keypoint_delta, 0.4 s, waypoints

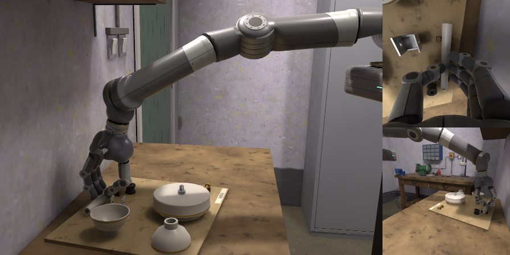R -237 429 1012, -23 97 6, -93 -24 26, 4, tips 0 -13 173, 30 14 178, 0 14 178, -30 21 177. Camera 482, 0 24 97, 100 -1 0

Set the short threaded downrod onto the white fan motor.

R499510499541511490459489513t500473503i500517500m500517500r500512501
